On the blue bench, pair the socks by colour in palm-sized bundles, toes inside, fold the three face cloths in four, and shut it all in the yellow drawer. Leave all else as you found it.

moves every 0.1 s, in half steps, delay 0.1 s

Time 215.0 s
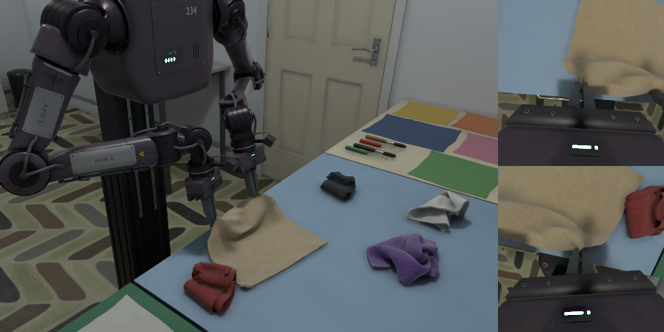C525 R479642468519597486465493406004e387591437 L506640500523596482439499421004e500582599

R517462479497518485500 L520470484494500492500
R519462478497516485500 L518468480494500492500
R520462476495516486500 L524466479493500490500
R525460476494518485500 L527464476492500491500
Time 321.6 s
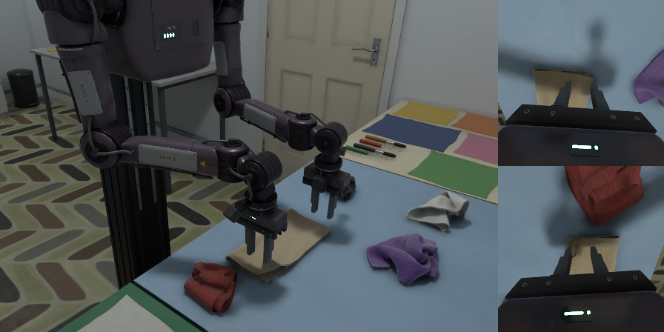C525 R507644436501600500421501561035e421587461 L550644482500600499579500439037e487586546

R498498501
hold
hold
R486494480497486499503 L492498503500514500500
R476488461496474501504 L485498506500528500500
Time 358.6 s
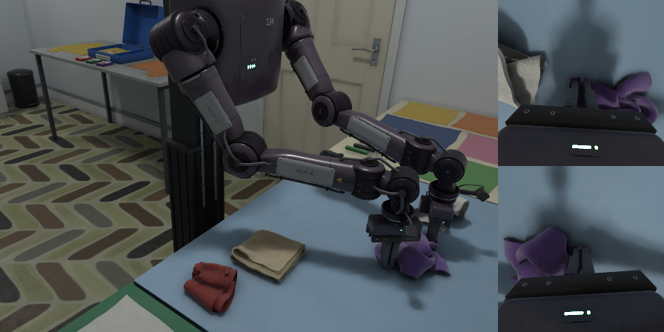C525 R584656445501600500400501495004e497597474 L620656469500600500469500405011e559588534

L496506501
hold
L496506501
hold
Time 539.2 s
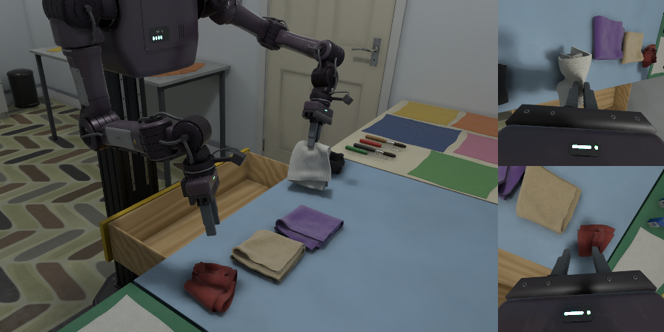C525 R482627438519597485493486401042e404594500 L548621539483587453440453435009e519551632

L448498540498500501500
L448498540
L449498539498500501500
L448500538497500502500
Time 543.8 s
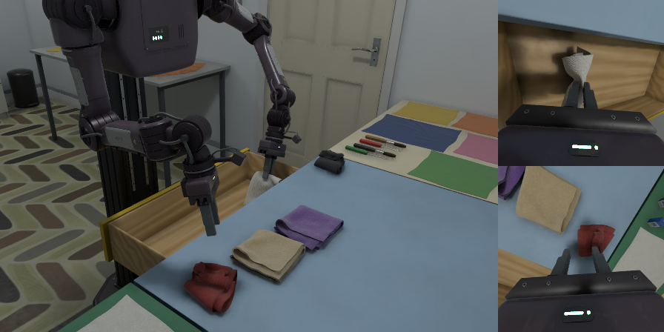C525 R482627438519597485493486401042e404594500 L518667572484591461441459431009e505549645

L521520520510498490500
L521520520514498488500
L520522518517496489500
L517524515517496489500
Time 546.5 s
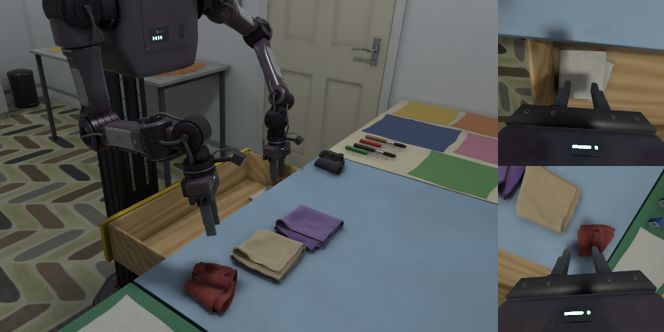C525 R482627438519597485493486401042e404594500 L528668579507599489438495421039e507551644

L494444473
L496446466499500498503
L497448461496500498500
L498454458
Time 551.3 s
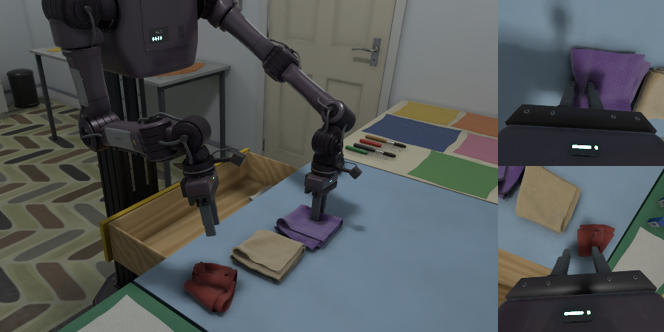C525 R481627438519597485492486401042e404594500 L550654492494599484443483419023e523564568

L493502497
L492502496498500501491
L491502494500500500491
L489504498
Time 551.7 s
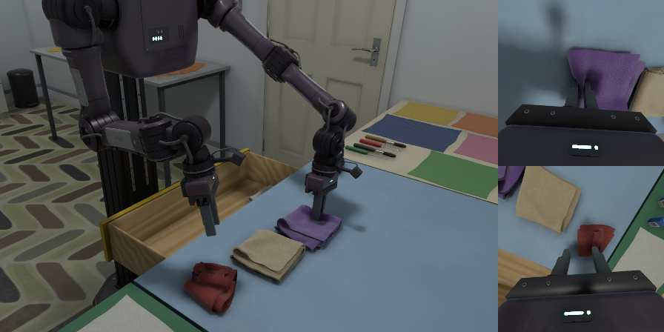C525 R481627438519597485493486401042e404594500 L549654490493598481444481420011e523564568

hold
L493506500
L494506502
hold
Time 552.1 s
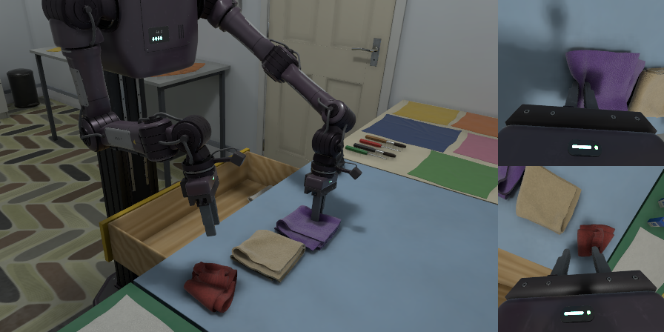C525 R481627438519597485493486401042e404594500 L549654490493598482444481420010e523564567

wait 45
L494504502500500500495
L494504502500500500495
L493506505501500502495
hold
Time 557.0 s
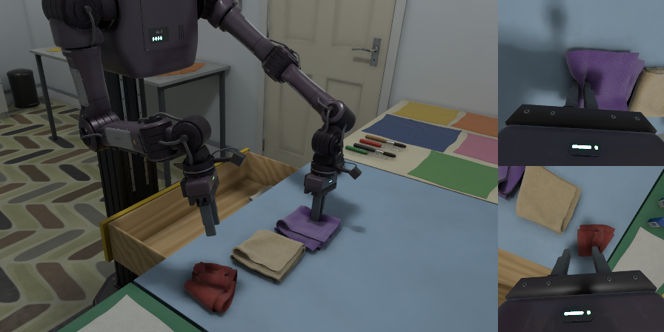C525 R481627438519597485493486401042e404594500 L548654490493598482443481420010e523564567

hold
hold
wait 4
L494480509497506502500
L493456512492510506500
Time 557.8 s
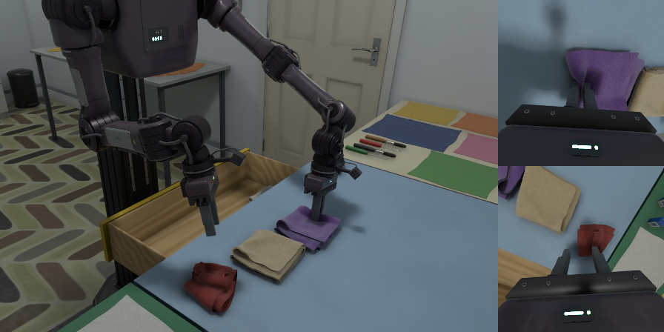C525 R481627438519597485492486401042e404594500 L548653489492598481443480420008e523564567

L493444514487508506500
L489442515487504506500
L485446517487502506500
L482448520489500505500e510494546
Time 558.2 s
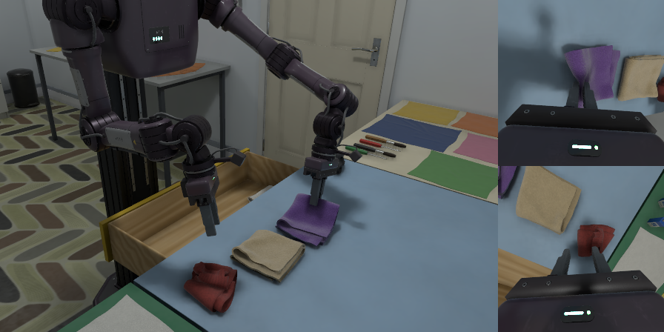C525 R481627438519597485493486401042e404594500 L546642493487596473440471425008e526564577

L480452521489500505500
L476456521487502506500
L471460525489502505500
L468464527492502503500e504492545
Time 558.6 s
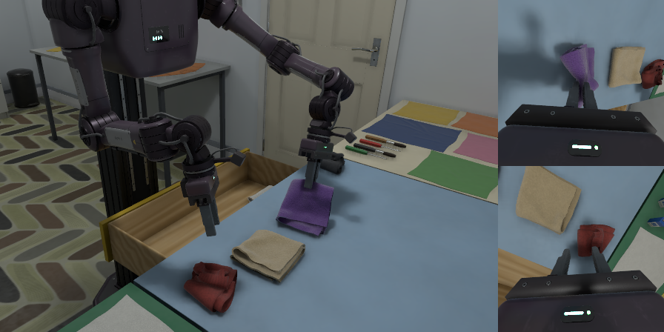C525 R481627438519597485493486401042e404594500 L542631497484593465441463428008e527563589

L464466529493500505500e507484549
L459466533493500505500e502488552
L453470534492502503500e494494552
L452474535492502503500
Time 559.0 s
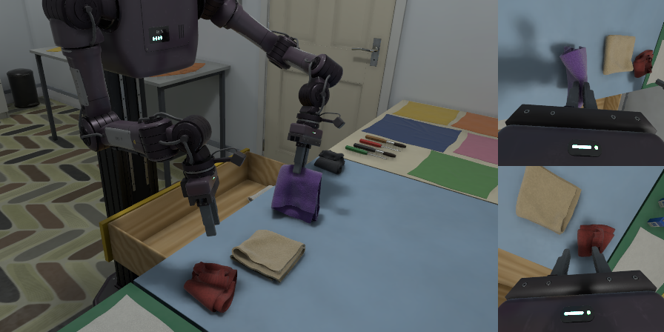C525 R481627438519597485493486401042e404594500 L534624504483590461441459430008e528561601

L453480537492502503500
L450488537493502505500
L446494534493500505500
L441498531495500503500
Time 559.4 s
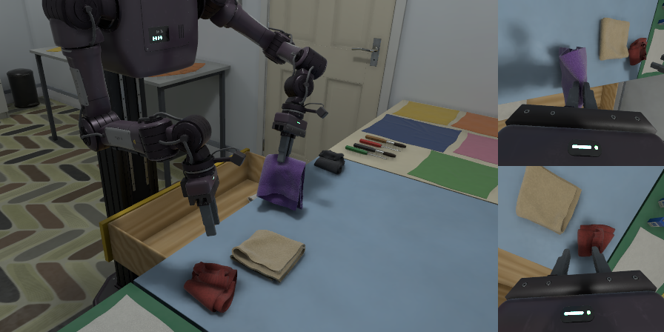C525 R481627438519597485493486401042e404594500 L523621512480588457442454433008e525560613

L434498528
L430498526497500502500
L428498522495502503500
L430500521
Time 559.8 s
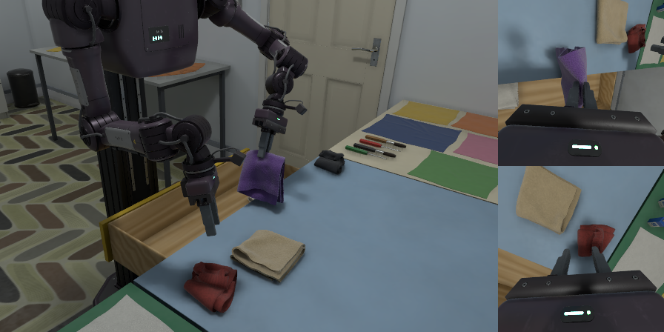C525 R481627438519597485493486401042e404594500 L509621518479587455442452434008e521559622

L431506523
L431514523499500503500
L431524523
L435534522
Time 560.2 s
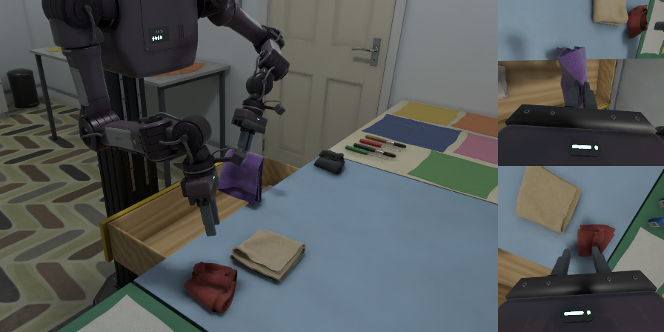C525 R481627438519597485493486401042e404594500 L493623523477586454443450435008e517558628

L446540517
L461544510501500502500
L476548504502500503500
L488552501501500504500
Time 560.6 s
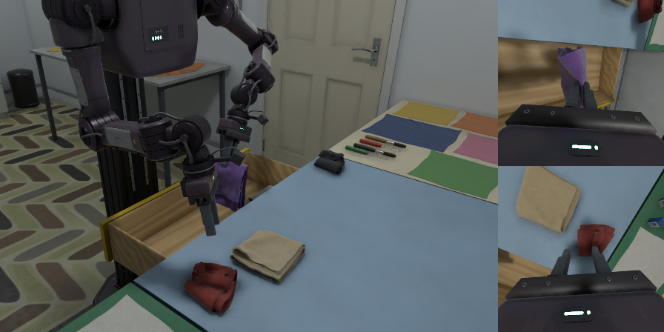C525 R481627438519597485493486401042e404594500 L483633526477586455443451434008e512561631

L493558500501500504500
L493564500502500503500
L494572502502500503500
L496570501502500503500
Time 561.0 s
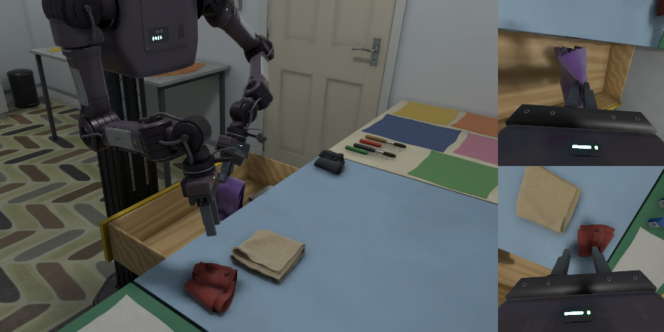C525 R482627438519597485493486401042e404594500 L482647526474586457444450433008e508566629

L497542499
hold
hold
L498498501
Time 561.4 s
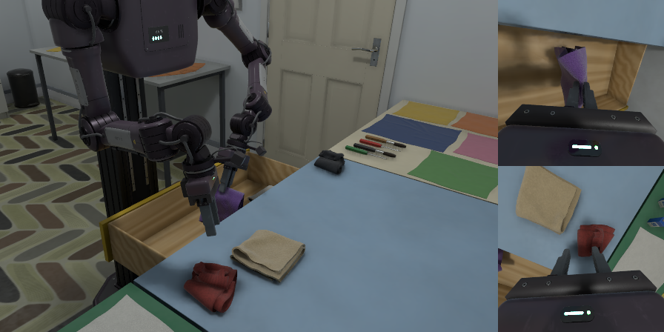C525 R481627438519597485493486401042e404594500 L482654526473587458445450433008e506570627

hold
hold
hold
hold
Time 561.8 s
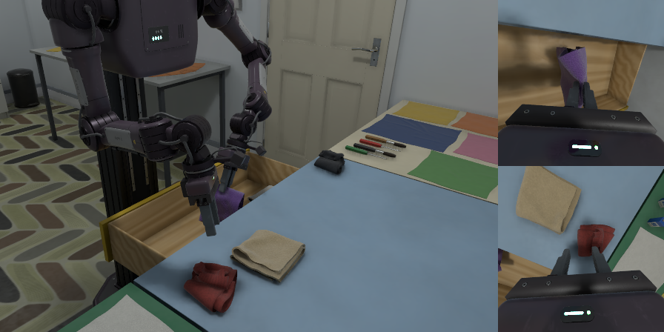C525 R481627438519597485493486401042e404594500 L482654526473587458445450433008e506570627

hold
hold
hold
hold
hold
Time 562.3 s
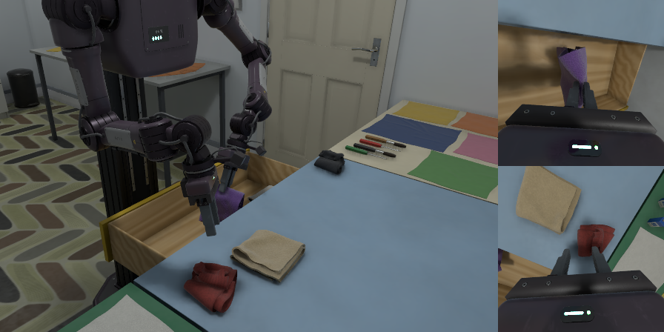C525 R481627438519597485493486401042e404594500 L482654526473587458445450433008e506570627

hold
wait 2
L499502503
L510514508
L520528515
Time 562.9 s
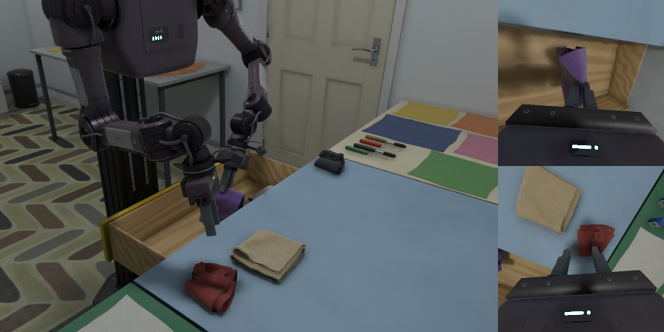C525 R481627438519597485493486401042e404594500 L482655526473587458445450433008e506570627

L525530522
L524528527
L523522530
L525518534
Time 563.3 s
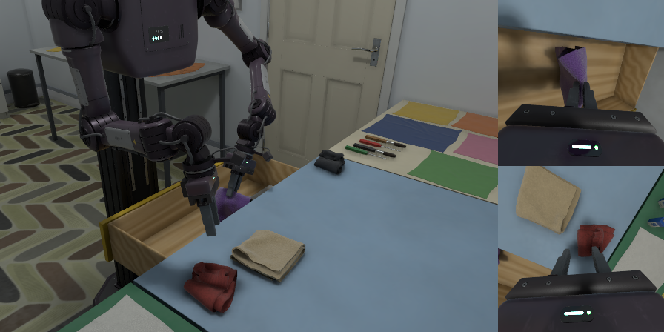C525 R482627438519597485493486401042e404594500 L488662532473587458445450433008e506569629

L526514535
L525514536
L523518533
L520522530
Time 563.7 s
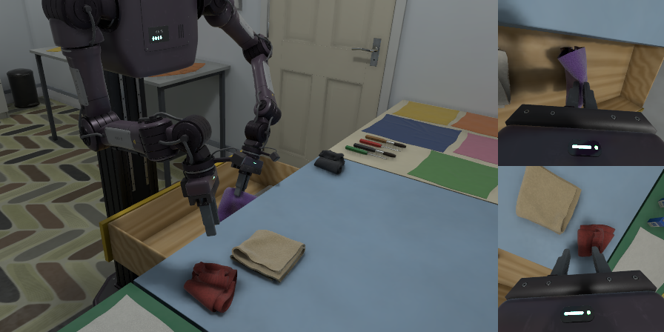C525 R481627438519597485493486401042e404594500 L494666539473587458445450433008e507565632

L518524526
L519524524
L517526522500498500500
L515528521
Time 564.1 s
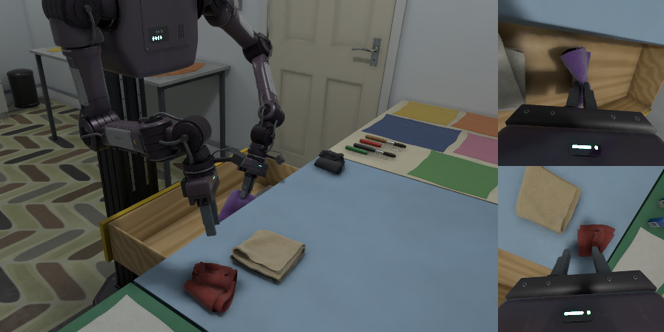C525 R482627438519597485493486401042e404594500 L499671545473587458445450433008e507565633

L511528519502500499500
L511530519
L510530515502500499500
L508530512502500499500
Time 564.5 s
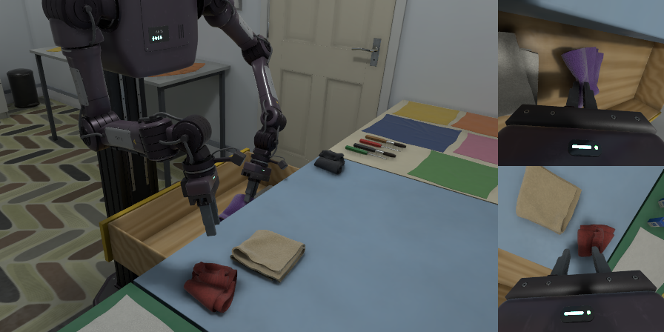C525 R482627438519597485493486401042e404594500 L502678550474587459445451432008e506566632

L507530510
L507526510501498497500
L502516506
L499504503502500499500
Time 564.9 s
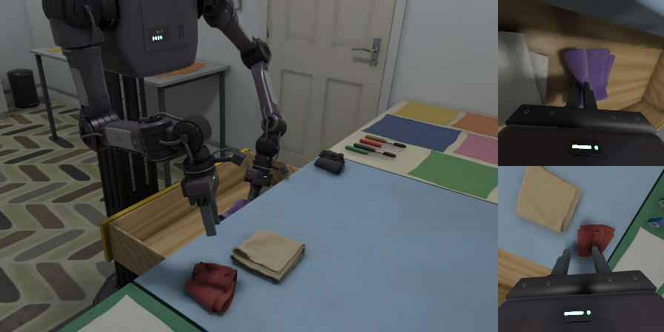C525 R482627438519597485493486401042e404594500 L503685552475588459445453432008e505569630

L497498499
hold
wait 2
L498498501500500500512
hold
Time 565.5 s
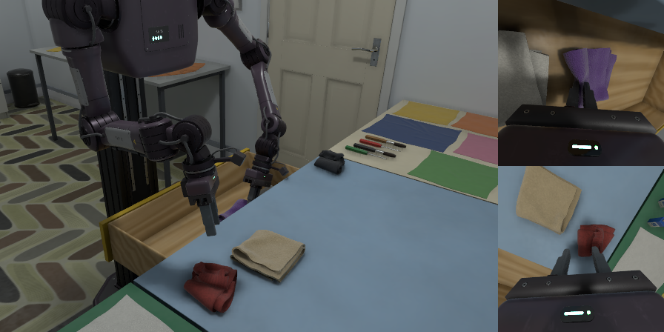C525 R482627438519597485493486401042e404594500 L503685552475588460444453431008e505569630

hold
L499500498
hold
hold
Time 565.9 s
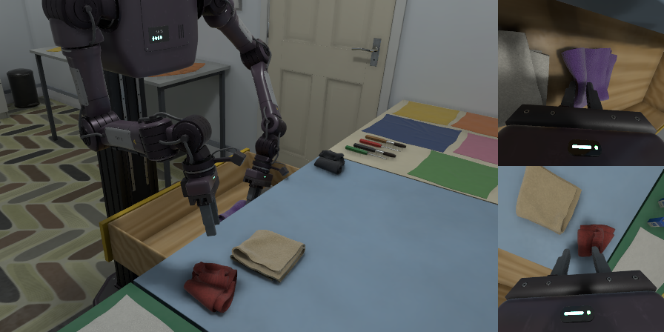C525 R482627438519597485493486401042e404594500 L503685552475588460444453431020e505569629

L497498499500500500514
hold
hold
hold
L502490506
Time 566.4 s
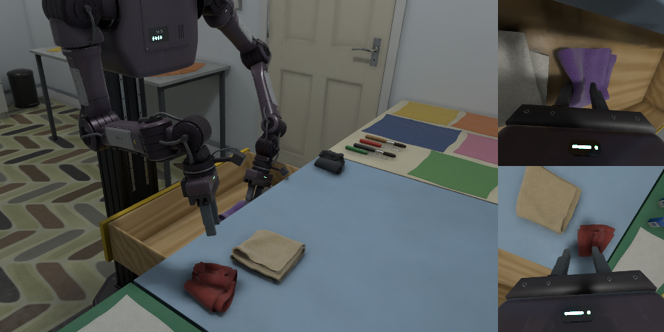C525 R482627438519597485493486401042e404594500 L503685552475588460444453431034e505569629

L508472516
L514454524500500500503
L514440524
L510434515504500495505
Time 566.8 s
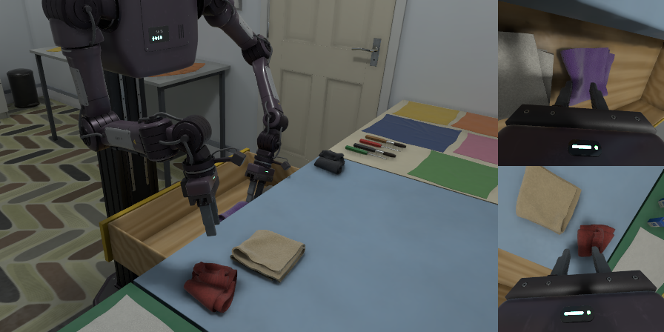C525 R482627438519597485493486401042e404594500 L505679555475588460444453431034e506565633

L503432501508500487500
L500432486512498482503
L500434476514498481500
L499440470512498482500e516492492
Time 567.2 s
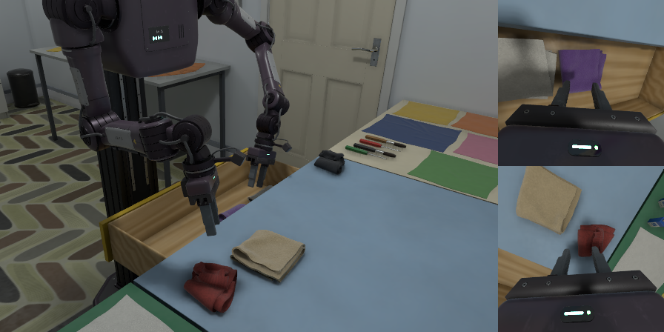C525 R482627438519597485493486401042e404594500 L507664556483592465441462428042e509555639

L496448466510498486500
L493456461511498488504
L490458454510498486500
L487464446508498487500
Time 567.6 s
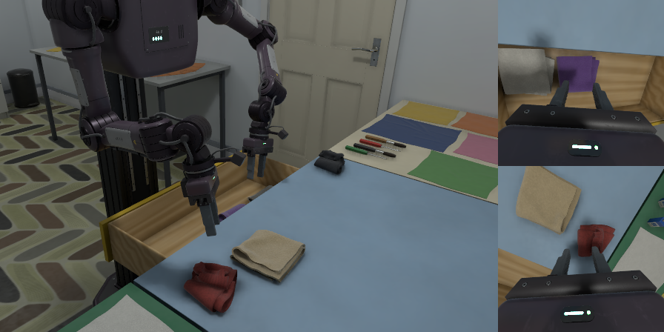C525 R482627438519597485493486401042e404594500 L507653548494596473439476425046e512555637

L484470441509498489500
L487478453508500490500
L494488477504500495500
L498498497502500499503
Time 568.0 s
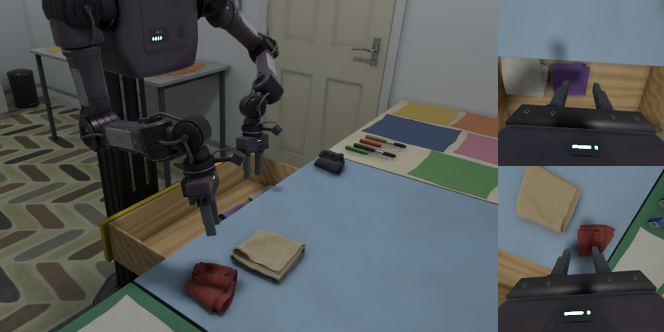C525 R481627438519597485492486401042e404594500 L504646536504598479438486423046e512566626

L498500501500500500500
hold
hold
hold
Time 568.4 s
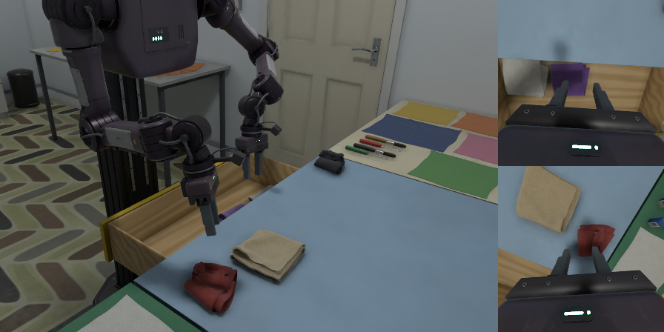C525 R481627438519597485493486401042e404594500 L504646536504598480438487423049e512567625

hold
L505488468
L509478436502500499500
L512478422
L511480420504500499503e521520403
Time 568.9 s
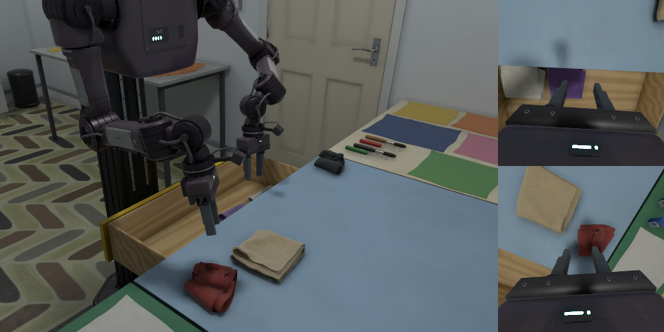C525 R481627438519597485492486401042e404594500 L506643529504598480438487423049e513571617

L511482424e534498401
L513484426503498498504e538484406
L514486428e536476410
L515488429502500499500e531470414
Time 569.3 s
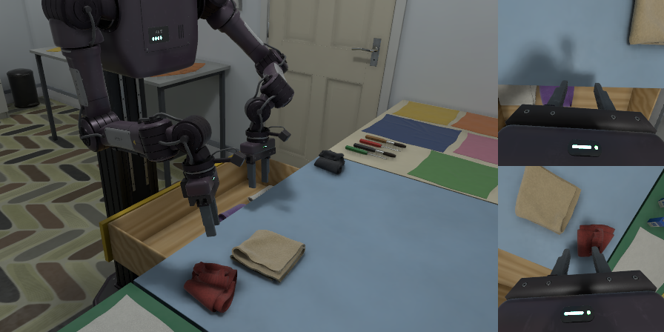C525 R481627437519597485492486401042e404594500 L509640511505598483438489422053e519572596

L515492429502500499500e525466415
L516494428503500501500e520462416
L518498430e511464420
L518500430501500502500e497476425
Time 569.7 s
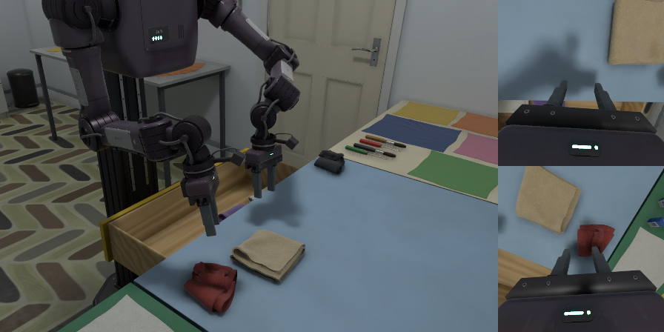C525 R481627438519597485492486401042e404594500 L513638495505599485438491422053e525564578

L519502432502500503500
L517504433502500503500
L519506432502500503500
L520508433502500503500
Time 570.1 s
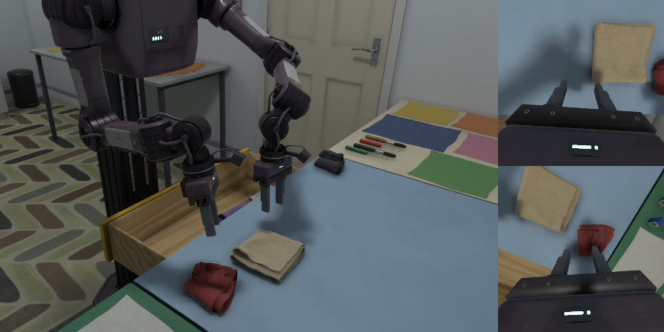C525 R481627438519597485492486401042e404594500 L518639479503599487439491421053e523560561

L521512435502500503500
L520514440
L512506465
hold
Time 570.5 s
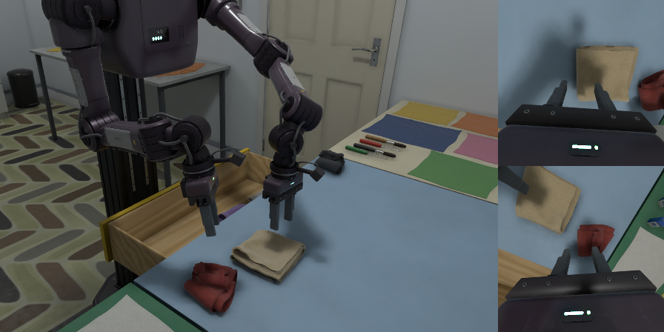C525 R481627437519597485492486401042e404594500 L522642464500599489439492421053e515555544

L501498504
hold
L499504506500498500500
L497522509499492503500
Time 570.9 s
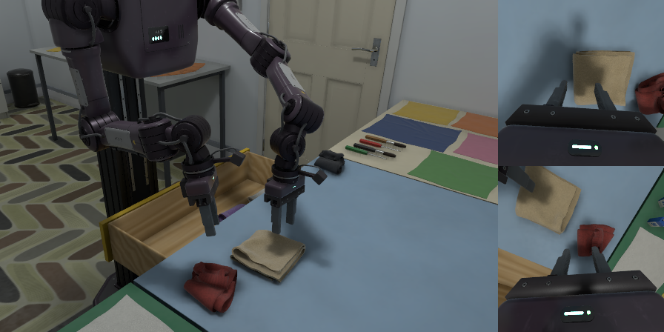C525 R481627438519597485493486401042e404594500 L523643463501599489439492421053e514554542

L493542512498486504500
L497546509
L499538506
L498528504
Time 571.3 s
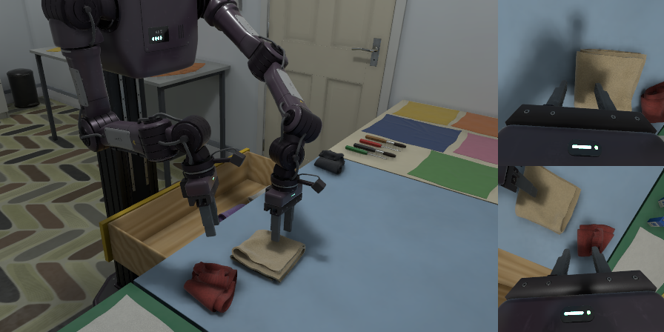C525 R481627437519597485492486401042e404594500 L522650464499599488444490417053e512558543

L497518502500500500493
L496508501498500501500
L493504497497500502486
L493504497497500502500
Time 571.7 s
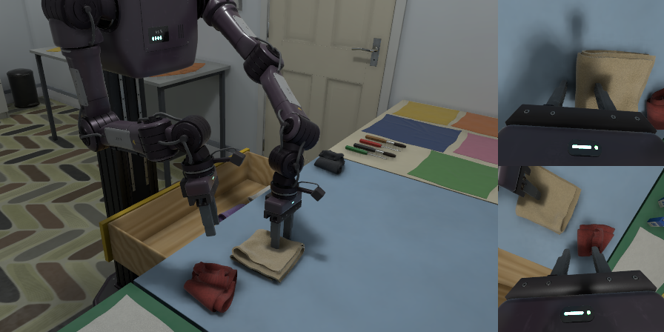C525 R481627438519597485492486401042e404594500 L522655464499599488444489418053e510558541

L492502496497500502479
L496502501497500502500
L496502501497500502490
L494504499495500503490
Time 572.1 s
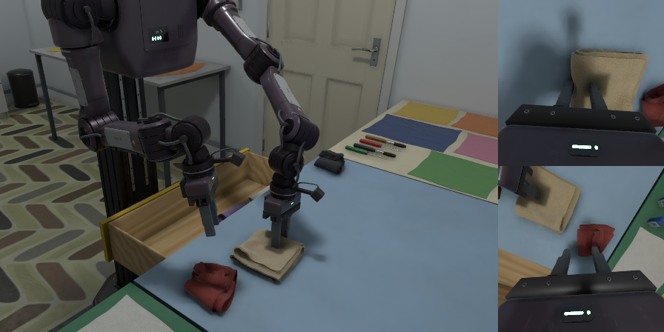C525 R481627437519597485492486401042e404594500 L521654462497599484445485418032e510559542

L496504501496500505493
L494502499
L493502497498500501491
L492502496498500501491
